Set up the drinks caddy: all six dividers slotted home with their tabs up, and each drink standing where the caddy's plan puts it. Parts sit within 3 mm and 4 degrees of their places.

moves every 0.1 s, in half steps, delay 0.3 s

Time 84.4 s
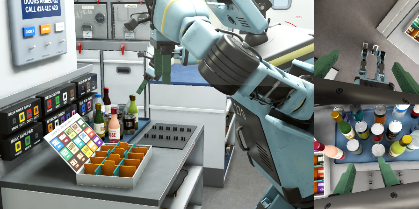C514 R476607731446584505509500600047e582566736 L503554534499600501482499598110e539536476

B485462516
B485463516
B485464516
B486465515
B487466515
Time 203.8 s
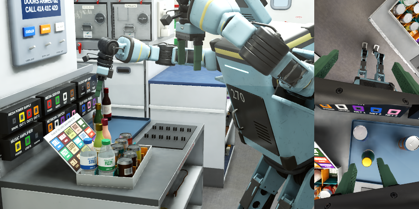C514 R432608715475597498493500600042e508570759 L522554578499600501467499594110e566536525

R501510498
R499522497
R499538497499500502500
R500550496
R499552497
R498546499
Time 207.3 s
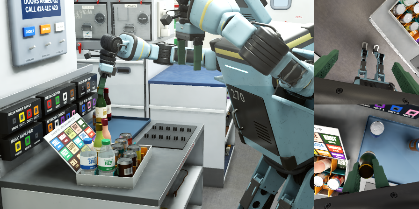C514 R438602698475596493474500597024e504569754 L522554578499600501467499594110e566536525

R534486414498472499500e477490462
R529490427498476499500
R519500452500484500500
R511510474500492500500
R504510491500496500500
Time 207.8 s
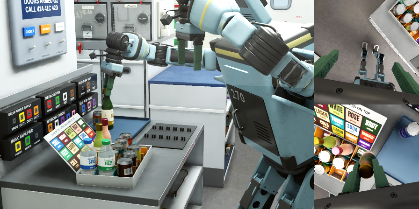C514 R447599674478597486449501586024e498568743 L522554578499600501467499594110e566536525

hold
hold
R500498500
R500502500
R498518499
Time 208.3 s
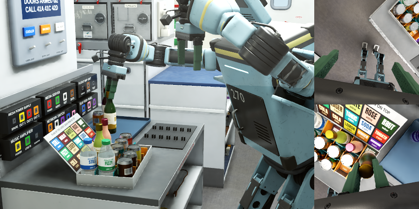C514 R450600669479597485444501583024e497568742 L522554578499600501467499594110e566536525

R496536500499500502500
R496548500
R500550500
R502554501
R502556501
R500548500
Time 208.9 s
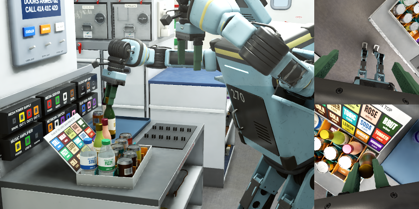C514 R449608668478596485444500583024e497572743 L522554578499600501467499594110e566536525

R500538500
R500528500
R502518501
R502508501
hold
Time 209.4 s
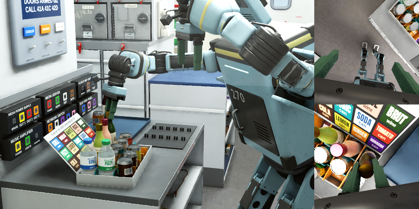C514 R449623668478596485444500583024e499578744 L522554578499600501467499594110e566536525

R500502500
hold
R500504500500500500512
hold
hold
hold
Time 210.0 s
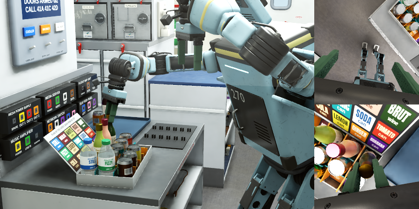C514 R449624669478596485444500583025e499579744 L522554578499600501467499594110e566536525

R500496500500500500532
R500484500
R500468500
R496444503500502500500
R490428511500504500500
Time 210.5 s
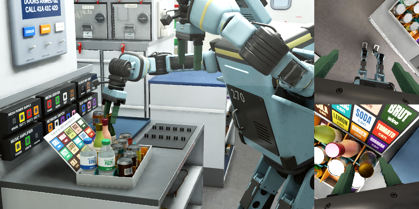C514 R449623669478596485444500583065e499578744 L522554578499600501467499594110e566536525

R467452535498512504500e505474513
R443490561497522505500
R431516575496526507500
R431526577496526507500
R431532577496528507500
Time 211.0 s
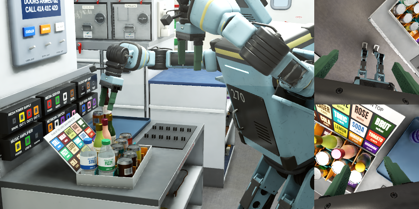C514 R442612676475596486452500588068e499573746 L522554577499600501467499594110e566536525

R432530574497528510500
R429530576497528510500
R431530575498526508500
R436530571498524508500
R442526563500522509500
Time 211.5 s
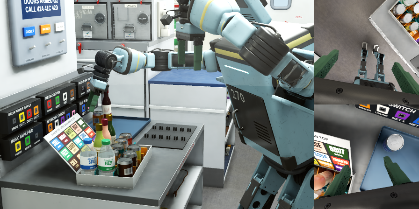C514 R424619695465593490474500597068e502575750 L522554578499600501467499594110e566536525

R462526541499516506500
R481524520
R493516505
R498504499502502501500
hold
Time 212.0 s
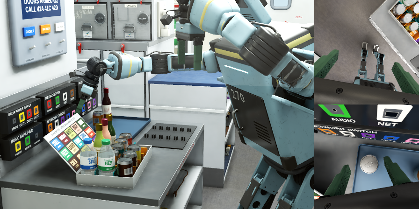C514 R410627712459591496493501600068e501579748 L522554578499600501467499594110e566536525

R501498498500500500500
R500502500
R500512500
R503528499
R503544499499498502500
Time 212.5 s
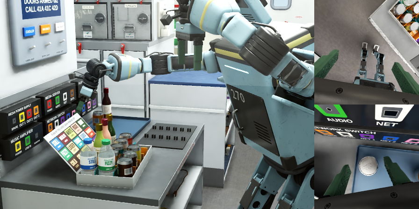C514 R410628712458591497493500600068e501579748 L522554578499600501467499594110e566536525

R501556498e503514499
R500548500
R500532500
R502520501
hold
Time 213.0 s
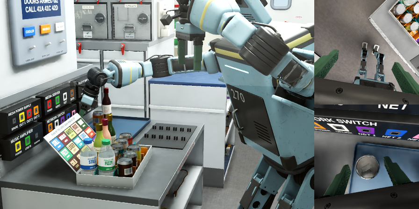C514 R410639711458591496492501600068e502583748 L522554578499600501467499594110e566535525

hold
R500500500500500500495
hold
R500500500500500500495
R500500500500500500495
hold
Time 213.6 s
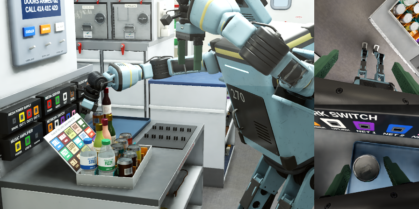C514 R410642711458591496492501600063e502584748 L522554578499600501467499594110e566536525

R500500500500500500495
hold
R500500500500500500495
hold
hold
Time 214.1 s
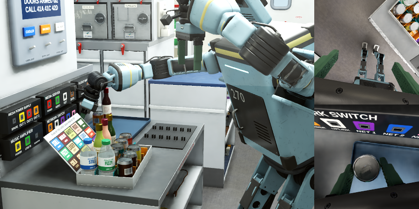C514 R410642711458591496492501600053e502584748 L522554578499600501467499594110e566536525

hold
R500500500500500500495
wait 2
R500486500
R500468500
R501444498
R505426498
R517414488500498500500
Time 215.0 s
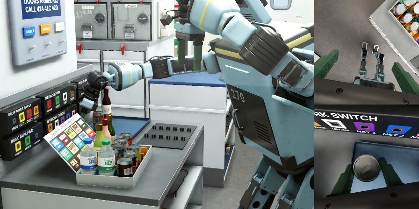C514 R410639711458591496492501600051e502582748 L522554578499600501467499594110e566536525

R531414478500496500500
R553430466500492500500
R568448453500490500500
R578466447501490498500
R582478442501488498500
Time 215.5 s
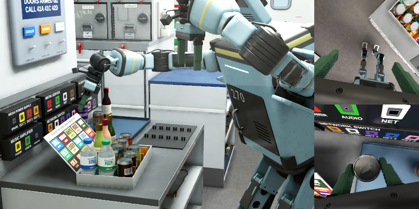C514 R417618706458590495489501599051e504575753 L522554578499600501467499594110e566536525

R583484441498488499500
R584484443498488499500e509490513
R584482443500488500500
R582482442501488498500
R583482441501488498500
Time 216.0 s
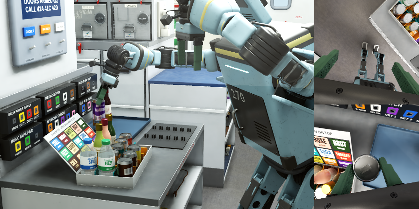C514 R439610691458590490478501598051e507573758 L522554578499600501467499594110e566536525

R583484441500488500500
R582484442498488499500
R582486442498488499500
R582498442500488500500e480496472
R576514446500488500500e479502470
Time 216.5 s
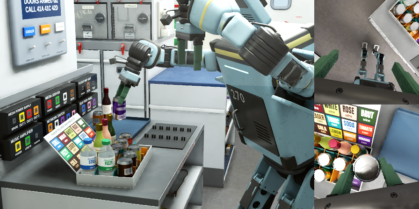C514 R462606675460591486468500595051e505572755 L522554578499600501467499594110e566536525

R556542459e485516477
R535562475501496498500
R517554488
R506538496498498499500
R503518499
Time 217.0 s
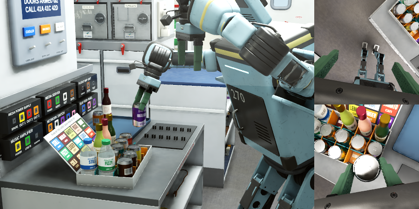C514 R480613663461591483460500592051e501575749 L522554577499600501467499594110e566536525

hold
hold
hold
R499516502
R500534500
R500546500502500501500
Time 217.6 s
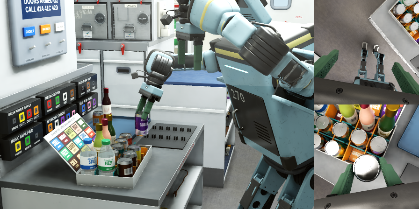C514 R481618662462591482459501591051e502578749 L522554578499600501467499594110e566536525

R500550500
R500556500
R502558501
R500550500
R500538500e502510501
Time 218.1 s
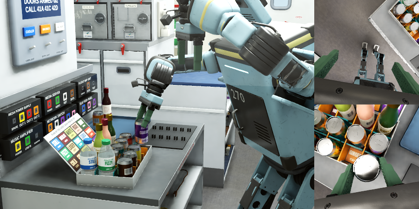C514 R480629663461591483459500591051e503584749 L522554578499600501467499594110e566536525

R501526498
R500516500
R502508501
hold
hold
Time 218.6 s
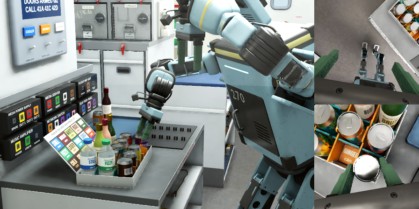C514 R481640663461591483459500591051e504587749 L522554578499600501467499594110e566536525

R500500500500500500511
hold
hold
hold
R500492500
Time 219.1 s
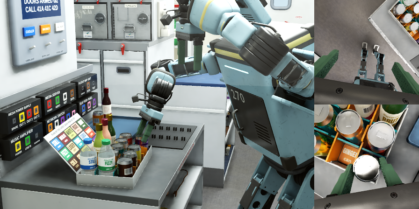C514 R481641663461590482459500591060e504588749 L522554578499600501467499594110e566536525

R500480500
R497460505500502500500
R494438513
R480440535501506498500
R462466564502512496500
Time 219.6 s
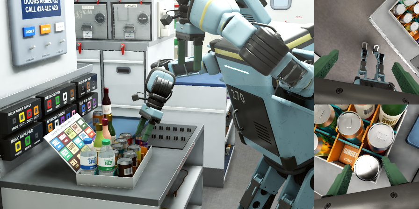C514 R481638663461591483459500591062e504586750 L522554578499600501467499594110e566536525

R449488584501516494506
R446496591501518494500e543474553
R447498590503518495500e540474546
R446498587502518496500
R446498587500518496500
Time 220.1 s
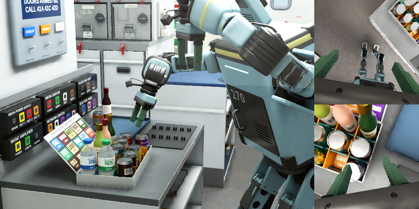C514 R471628678463592487469501595068e511578762 L522554578499600501467499594110e566536525

R447496590500516496500
R448498588503516495500
R448498588503518495500
R448498588500518496500
R448496588500518496500
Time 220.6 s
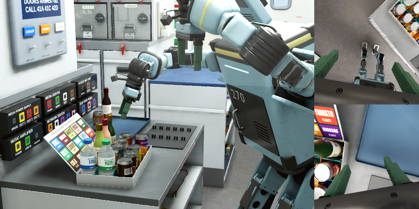C514 R456627703465594494485501599068e520574770 L522554578499600501467499594110e566536525

R447496590500518496500
R448498588500516496500
R448498586500516496500
R446496587502518496500e486496488
R448496583502518496500e478492485
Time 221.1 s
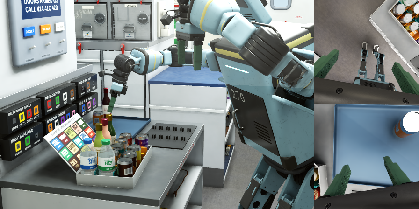C514 R442627728470595500502501600068e522573771 L522554578499600501467499594110e566536525

R452496579499516497500e478500482
R464504560499512497500e479504483
R477512538e488506488
R489516517503502499500e493508492
R496506504
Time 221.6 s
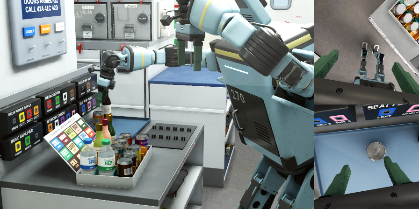C514 R429626749474596503516501599068e517573768 L522554577499600501467499594110e565536525

hold
hold
R502500501
R502508501
R500520500
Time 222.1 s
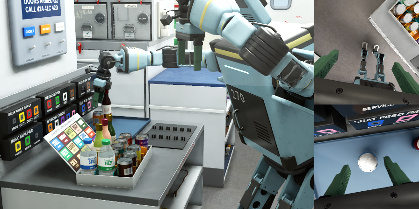C514 R426628754475597505519500598068e515574766 L522554578499600501467499594110e566536525

R500536500
R501552498
R501554498
R500542500
R500524500499500502500
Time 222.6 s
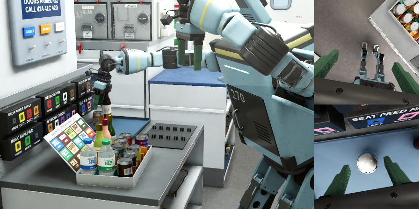C514 R426634754475597505519500598068e515576766 L522554578499600501467499594110e566536525

R500510500
hold
hold
R500500500500500500495
hold
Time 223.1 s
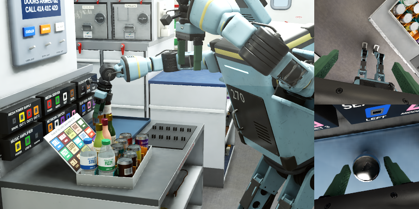C514 R426642754474597505519500598068e515578765 L522554578499600501467499594110e566536525

R500500500500500500495
hold
R500500500500500500495
hold
R500500500500500500495
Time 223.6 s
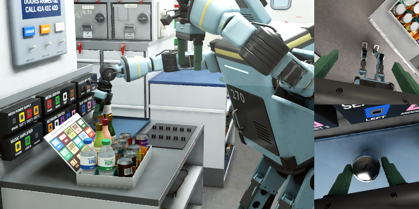C514 R426642754474597505519500598059e515578765 L522554578499600501467499594110e566536525

hold
R500500500500500500495
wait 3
R500484500
R502466496
R507448486500498500500
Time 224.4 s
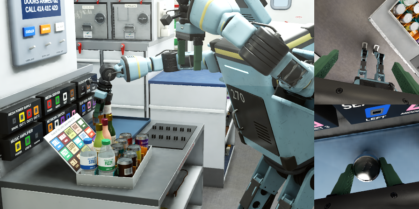C514 R426642754474597505519500598051e515578765 L522554578499600501467499594110e566536525

R515440470500494500500
R529450441500488500500
R543466414500482500500
R547474405500480500500
R548476403498478499500
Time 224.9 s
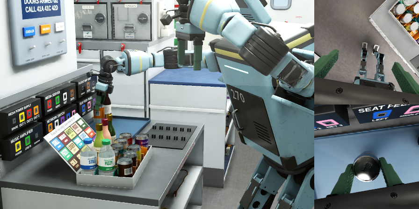C514 R428631749474596504516500599051e517575767 L522554578499600501467499594110e566536525

R546478402498478499500e496490498
R546476402501480498500
R548476403501480498500
R548476403498478499500
R547476405498480499500
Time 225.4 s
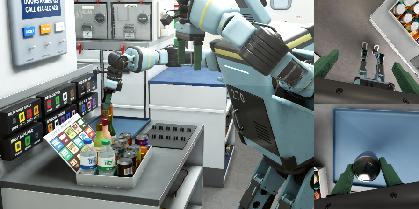C514 R442623720474597498494500600051e518573768 L522554578499600501467499594110e566536525

R546476402500480500500
R546476402500478500500
R545476404500478500500
R547476405500480500500e461494456
R548476403500480500500e459492448
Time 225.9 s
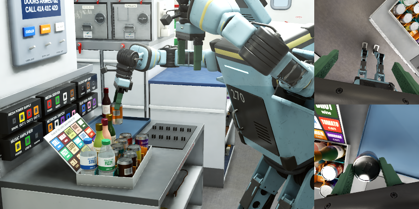C514 R456617693475597493474500597051e510574761 L522554578499600501467499594110e566536525

R547476405500480500500e458494441
R545476404498480499500e460496438
R548480403498480499500e459496429
R546486407500480500500e464496429
R538516423500482500500
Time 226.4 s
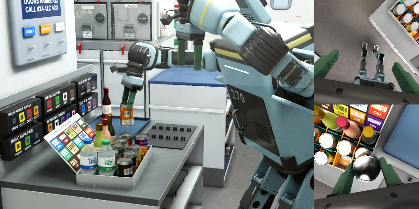C514 R468611669477597489458500591051e502572750 L522554578499600501467499594110e566536525

R527542440500486500500
R516550468
R505536489
R501520498
hold
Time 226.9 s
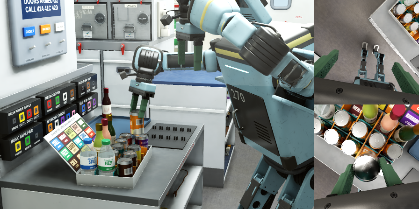C514 R478616647479597486444500583051e493576731 L522554577499600501467499594110e566536525

hold
hold
R500516500
R501534498
R501548498
R501552498
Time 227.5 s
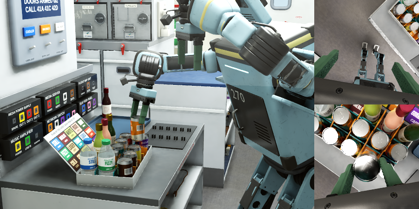C514 R478619647479597485444500583051e493578731 L522554578499600501467499594110e566536525

R500556500
R500556500
R502550501
R502540501
R500526500e503506504
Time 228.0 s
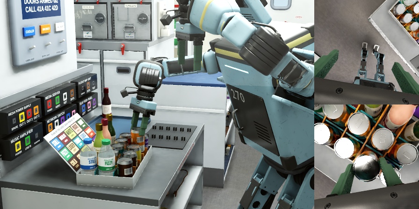C514 R478633647479597485444500583051e495585732 L522554578499600501467499594110e566536525

R500516500498500499500e501502503
R500506500e501500503
hold
hold
hold
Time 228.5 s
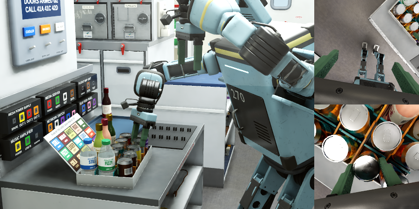C514 R478642647479597485444501583051e495588732 L522554578499600501467499594110e566536525

R500500500500500500511
hold
hold
hold
R500498500
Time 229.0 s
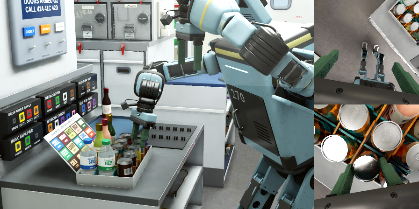C514 R478642647479597484444501583062e495588732 L522554578499600501467499594110e566536525

R500486500
R499470502
R497446510
R493430523499504502500
R483446556499512502500
R473468587499518502495
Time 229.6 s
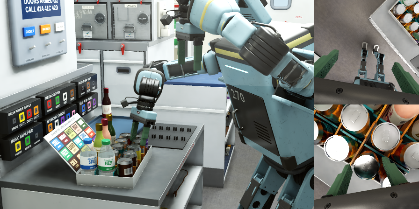C514 R478637647479597485444501583062e495585733 L522554578499600501467499594110e566536525

R468482600499520502500
R468484600500520504495
R469486599500520504495e549476573
R468484600499520502495e552474570
R468484600499520502495e552478562
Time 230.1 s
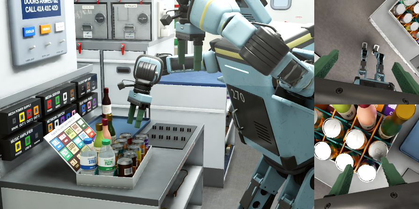C514 R473626665476596486454501589057e501580747 L522554578499600501467499594110e566536525

R468486600500520504495
R466484599500520504495
R466484599499522502500
R468484600499522502500
R467484602500520504500
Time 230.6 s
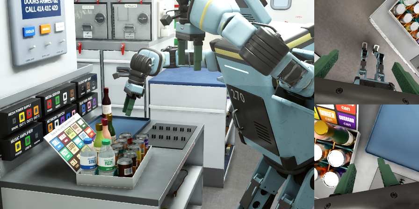C514 R463621695469595491474500597042e518573769 L522554578499600501467499594110e566536525

R468486600500520504500
R468484600501520503500
R467484602501520503500
R467484602500520504500
R468484600500520504500
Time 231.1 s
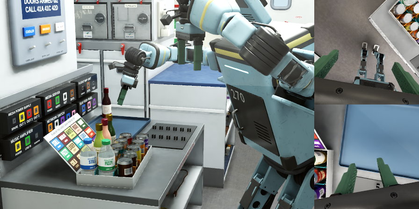C514 R454617723466594497494501600042e530569777 L522554578499600501467499594110e566536525

R468484600503522504500
R468486600503522504500
R468484600501520503500
R469484603501520503500
R470484601502520505500
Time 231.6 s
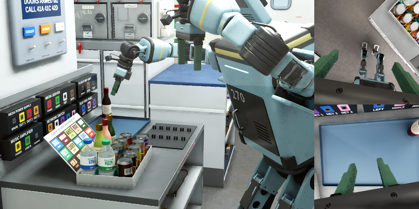C514 R445613752463593505514500599042e536567780 L522554578499600501467499594110e566536525

R468484600502520505500
R468484600503520504500
R470486592503520504500
R474488585503518504500e470498485
R481500560502512501500
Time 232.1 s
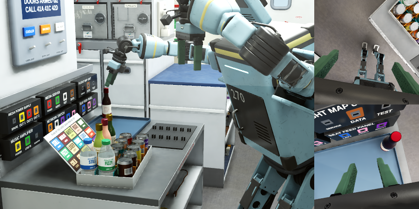C514 R436608780462592513532500595042e533568778 L522554578499600501467499594110e566536525

R489510530502506501500
R495512511
hold
hold
hold
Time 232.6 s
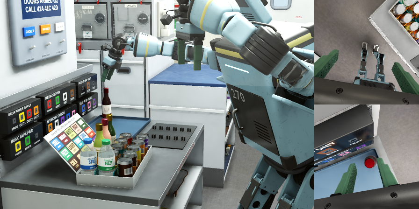C514 R431608797462591518543500590042e527568775 L522554578499600501467499594110e566536525

R500516500
R499534502499502502500
R498552504
R499562502
R498554499
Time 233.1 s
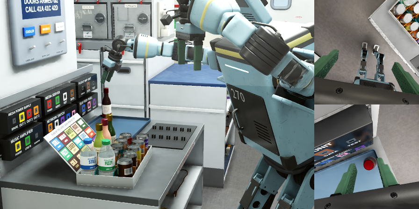C514 R431612797462591519544500590042e528569776 L522554578499600501467499594110e566535525

R498540499
R500520500
R500506500498500499500
hold
R500500500500500500495
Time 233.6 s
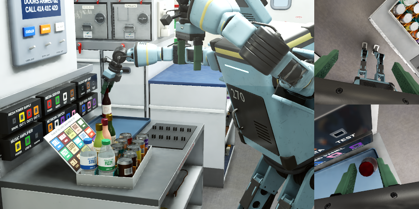C514 R431624797462590519544500590042e528571776 L522554578499600501467499594110e566535525

hold
R500500500500500500495
hold
R500498500500500500495
hold
